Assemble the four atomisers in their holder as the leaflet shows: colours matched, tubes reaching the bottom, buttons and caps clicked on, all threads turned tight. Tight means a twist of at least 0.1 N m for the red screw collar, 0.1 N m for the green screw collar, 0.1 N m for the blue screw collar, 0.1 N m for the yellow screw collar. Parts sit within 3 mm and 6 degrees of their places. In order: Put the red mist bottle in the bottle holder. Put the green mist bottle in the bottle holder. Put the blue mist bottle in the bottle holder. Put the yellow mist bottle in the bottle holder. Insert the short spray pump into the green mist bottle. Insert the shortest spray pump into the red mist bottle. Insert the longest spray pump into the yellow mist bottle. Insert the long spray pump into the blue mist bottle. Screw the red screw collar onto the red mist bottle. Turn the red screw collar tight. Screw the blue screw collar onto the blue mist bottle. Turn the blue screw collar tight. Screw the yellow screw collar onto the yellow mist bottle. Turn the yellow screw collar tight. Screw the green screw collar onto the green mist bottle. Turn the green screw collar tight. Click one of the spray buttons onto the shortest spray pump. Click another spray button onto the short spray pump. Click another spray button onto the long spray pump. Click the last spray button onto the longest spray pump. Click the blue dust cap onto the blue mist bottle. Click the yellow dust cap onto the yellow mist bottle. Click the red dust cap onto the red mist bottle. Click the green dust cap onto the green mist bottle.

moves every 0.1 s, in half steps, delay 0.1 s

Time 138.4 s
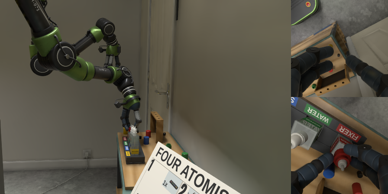C509 R486584545501600500430501571018t500483644i512515645m488522647e423505491 L458527607500600500544500590017t500518645i512483647m488484646e381517565

Rt500493501i500511501m500505500
Rt500494501i500507501m500502500
hold
hold
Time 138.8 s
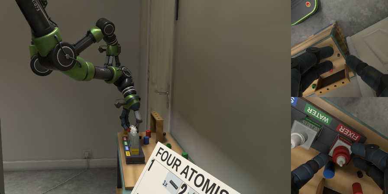C509 R486584545501600500430501571033t500475645i512525646m488526646e423505491 L458527607500600500544500590017t500518645i512483647m488484646e381517565

R499488497t500499500
R499466497
R505442491500492500500
R518420483500480500500
R540428467499466502500
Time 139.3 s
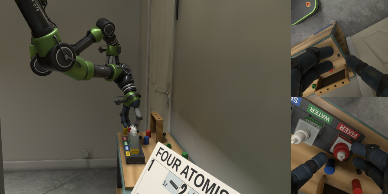C509 R486581545501600500430501571034t500474645i512525646m488525646e422506490 L458527607500600500544500590017t500518645i512483647m488484646e381517565

R566454448499458502500
R585488433500454500500
R594512426500454500500
R596526424501454498500
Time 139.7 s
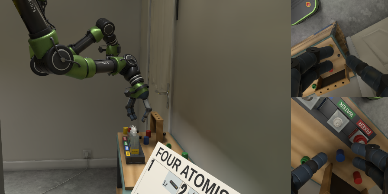C509 R496570538500600500415500553034t500474645i512525646m488525646e423508484 L458527607500600500544500590017t500518645i512483647m488484646e381517565

R596532426501454498500
R595532428501452498500
R595534428501452498500
R590538431501454498500
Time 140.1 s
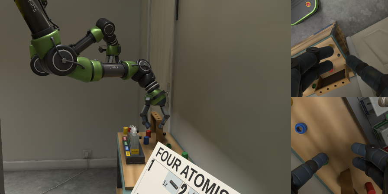C509 R511575527499600500405499531034t500474645i512525646m488525646e428508479 L458527607500600500544500590017t500518645i512483647m488484646e381517565

R582546436501458498500
R565552450501464498500
R540554467501472498500
R518544483501482498500
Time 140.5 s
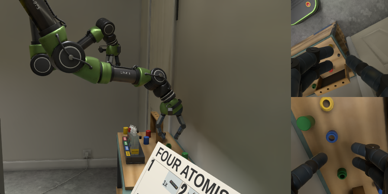C509 R528583515499600500400499502034t500474645i512525646m488525646e437505476 L458527607500600500544500590017t500518645i512483647m488484646e381517565

hold
R499508497
hold
hold
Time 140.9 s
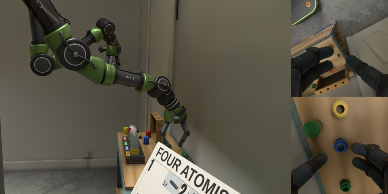C509 R531589513500600500400500494034t500474645i512525646m488525646e440503476 L458527607500600500544500590017t500518645i512483647m488484646e381517565

hold
R500514500
R500528500
R499540502
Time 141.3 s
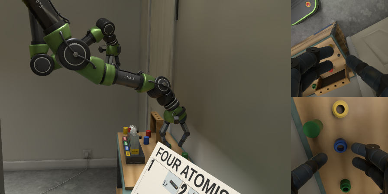C509 R531589513500600500400500494034t500474645i512525646m488525646e440503476 L458527607500600500544500590017t500518645i512483647m488484646e381517565

R498544499
R498540499
R498532499503500499500
R498518499
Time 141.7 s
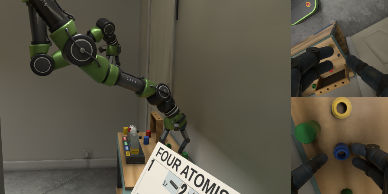C509 R531597513500600500400500494034t500474645i512525646m488525646e445499479 L458527607500600500544500590017t500518645i512483647m488484646e381517565

hold
hold
hold
hold
hold
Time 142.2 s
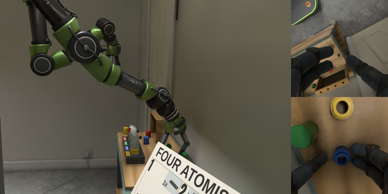C509 R531599513500600501400500494034t500474645i512525646m488525646e447497480 L458527607500600500544500590017t500518645i512483647m488484646e381517565

Rt500508500i500492500m500492500
Rt500501500i500499500m500499500
Rt500505499i500496499m500497499
Rt500505500i500495500m500495500
Rt500504500i500496500m500496500
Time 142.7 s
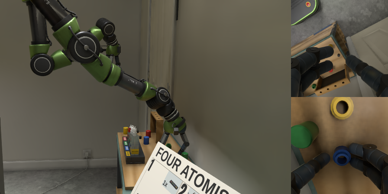C509 R531599513500600501400500494027t500478645i512521646m488522646e447497480 L458527607500600500544500590017t500518645i512483647m488484646e381517565

Rt500504501i500496501m500496501
Rt500499500i500496500m500496500
Rt500502499i500498499m500499499
Rt500505497i500497498m500497498
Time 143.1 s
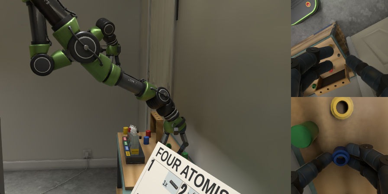C509 R531599513500600501400500494019t500481646i512517647m488518647e447497480 L458527607500600500544500590017t500518645i512483647m488484646e381517565

Rt500506498m500498499
R496486499500498500500i500497499m500497499
R494466498
R484446499500496500500
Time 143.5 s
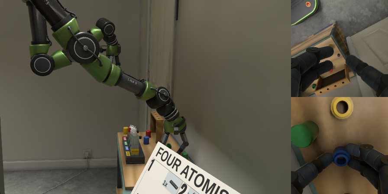C509 R531598513500600501400500494018t500483645i512517646m488518646e447498479 L458527607500600500544500590017t500518645i512483647m488484646e381517565

R462428500500494500500
R438420503500490500500
R417416504500490500500
R403416506500488500500
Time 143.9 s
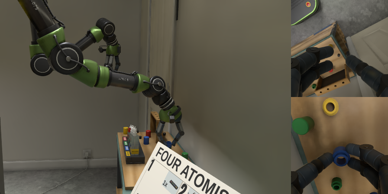C509 R525587514501600501401501490017t500483645i512517646m488518646e434506474 L458527607500600500544500590017t500518645i512483647m488484646e381517565

R397416506499488502500
R395418506499488502500
R397418506499488502500
R399426507499490502500
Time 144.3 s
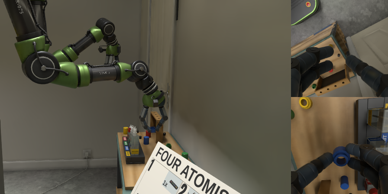C509 R507572515501600501401501483017t500483645i512517646m488518646e417513467 L458527607500600500544500590017t500518645i512483647m488484646e381517565

R407438507499490502500
R425468505499492502500
R451504503
R474524502
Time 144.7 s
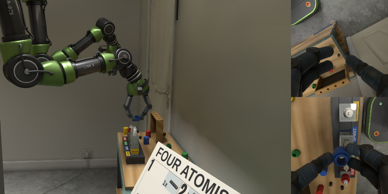C509 R494563516501600501402501478017t500483645i512517646m488518646e406516462 L458527607500600500544500590017t500518645i512483647m488484646e381517565

R489522501500498500500
hold
hold
hold
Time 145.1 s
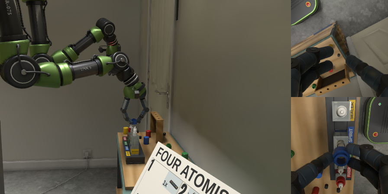C509 R491566516501600500403501477017t500483645i512517646m488518646e404516461 L458527607500600500544500590017t500518645i512483647m488484646e382517565

hold
R500498500
R504498499 B498500500
R508498501 B496500500
R513498500 B493500500
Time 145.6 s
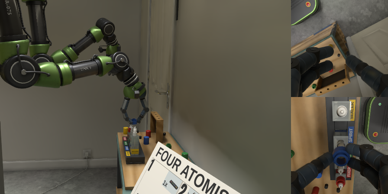C509 R491567516501600500403501476017t500483645i512517646m488518646e404516461 L458527607500600500544500590017t500518645i512483647m488484646e381517565

R515498501 B491500500
R520498502 B490500500
R524498504 B488500500
R530498504 B487500500
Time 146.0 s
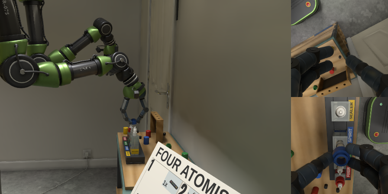C509 R490566516501600500403501476017t500483645i512517646m488518646e402516461 L455527606500600500544500590017t500518645i512483647m488484646e378517564

R533498502 B486500500
R535498503 B485500500
R537498504 B484501500
R536498506 B484501500
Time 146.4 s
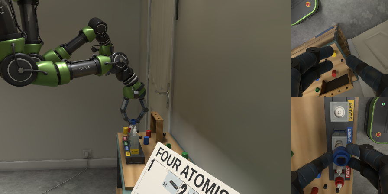C509 R490566516500600500403500477017t500483645i512517646m488518646e401515463 L449527605500600500544500590017t500518645i512483647m488484646e372517563

R534498505 B484500500
R534498505 B485500500
R535498503 B486500500
R533500502 B487500500
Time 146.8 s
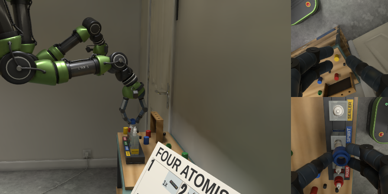C509 R489566516500600500403501477017t500483645i512517646m488518646e399514465 L442527605500600500544500590017t500518645i512483647m488484646e365517562

R531500502 B488500500
R525500502 B490500500
R520498502 B491500500
R515498501 B493500500
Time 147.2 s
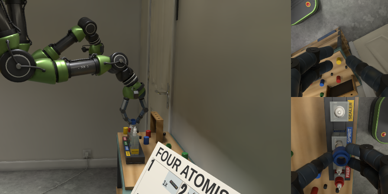C509 R490567516500600500403501476017t500483645i512517646m488518646e399512466 L436527604500600500544500590017t500518645i512483647m488484646e360517562

R511498499 B496500500
B498500500
hold
hold
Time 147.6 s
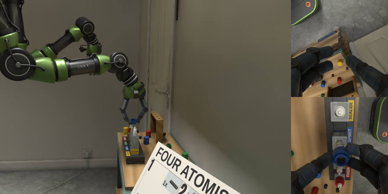C509 R490566516501600500403501477017t500483645i512517646m488518646e399512467 L434527603500600500544500590017t500518645i512483647m488484646e358517561

R498498499
hold
hold
R497502501501500498500
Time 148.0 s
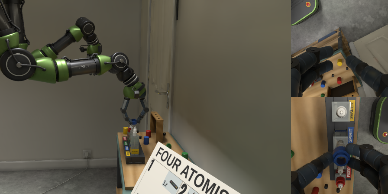C509 R491567516501600500403501477017t500483645i512517646m488518646e399512467 L434527603500600500544500590017t500518645i512483647m488484646e358517561

R497506501
R499512502
R500514500
R498520499
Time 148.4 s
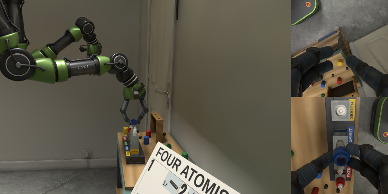C509 R490568516501600500403501476017t500483645i512517646m488518646e398512467 L434527603500600500544500590017t500518645i512483647m488484646e358517561

R496524499
R496524499
R498524499
R499522497
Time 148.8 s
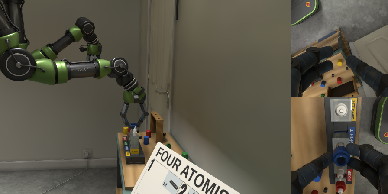C509 R490571516501600501403501477017t500483645i512517646m488518646e398512467 L434527603500600500544500590017t500518645i512483647m488484646e358517561

R501518498
hold
hold
hold
